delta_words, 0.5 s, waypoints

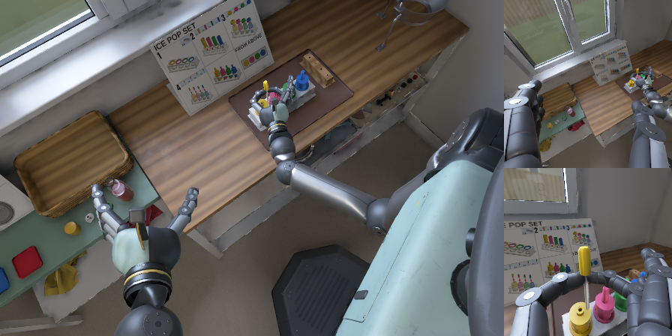R -3 906 643, -18 6 98, 98 -7 19, 2, tips 0 -13 128, 23 82 143, 0 6 130, -23 82 143. L -204 515 156, -27 45 85, 95 28 15, 126, tips 0 76 145, 23 -74 147, 0 -74 147, -23 -74 147. Base. Camera 1902, -5 93 37, 100 6 0

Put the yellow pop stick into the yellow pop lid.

R left 22 down 25 away 18 tipaway 7 cw 6 tipleft 3 close 2t500503499i500500500m500496497r500500500 L right 0 tipaway 0 B500500500
